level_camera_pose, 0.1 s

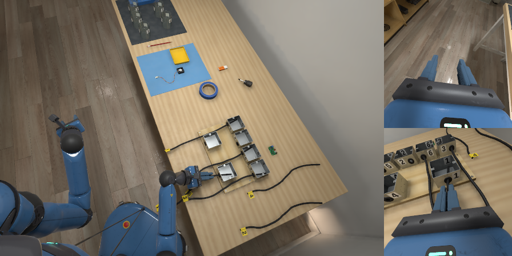R 148 999 202, 88 46 16, 19 -1 -98, 7. L -507 886 422, -46 57 68, 83 0 56, 48. Base. Camera 1048, 6 91 41, 100 -6 0
R537750301588546516519499402007 L373722355454557568583500556048 B500500500

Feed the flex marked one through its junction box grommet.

R538750301588545514517499401000 L373721355
